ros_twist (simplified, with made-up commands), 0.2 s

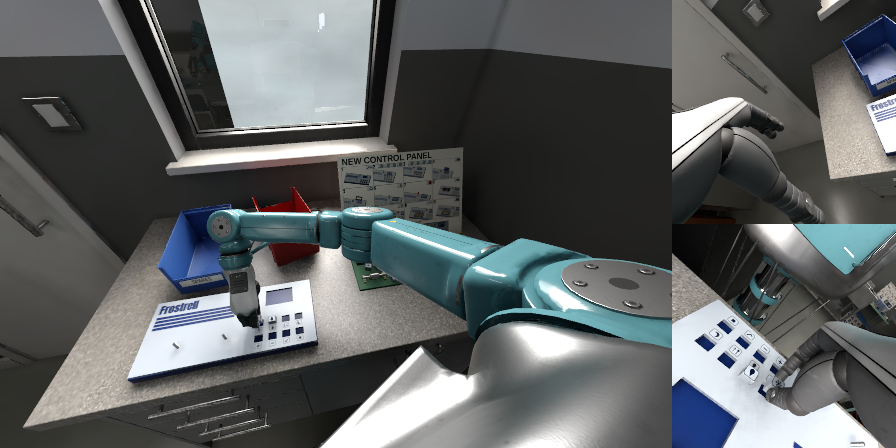R 416 -55 59, 0 0 -100, -90 43 1, 2, tips 15 35 124, 16 60 125, 7 45 63. L 419 320 352, 0 0 -100, -100 0 0, 96, tips 15 12 123, 21 -106 124, 4 -106 125. Base. Head -37 41. Camera 104 -51 566, 60 -45 -66, -60 -80 0

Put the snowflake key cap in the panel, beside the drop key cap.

right_twist: {linear: {x: 0.003, y: -0.003, z: -0.025}, angular: {x: 0.09, y: 0.12, z: 0.07}}
right_gripper: {position: 0.000}
right_thumb: {thumb_x: 0.000, thumb_y: 0.000, thumb_z: 0.000}
right_index: {index_x: 0.000, index_y: 0.000, index_z: 0.000}
right_middle: {middle_x: 0.000, middle_y: 0.000, middle_z: 0.000}
left_twist: {linear: {x: 0.000, y: 0.000, z: 0.000}, angular: {x: 0.00, y: 0.00, z: 0.00}}
left_gripper: {position: 0.096}
left_thumb: {thumb_x: 0.000, thumb_y: 0.000, thumb_z: 0.000}
left_index: {index_x: 0.000, index_y: 0.000, index_z: 0.000}
left_middle: {middle_x: 0.000, middle_y: 0.000, middle_z: 0.000}
cmd_vel: {linear: {x: 0.000, y: 0.000}, angular: {z: 0.00}}
head: {pan: 0.00, tilt: 0.00}
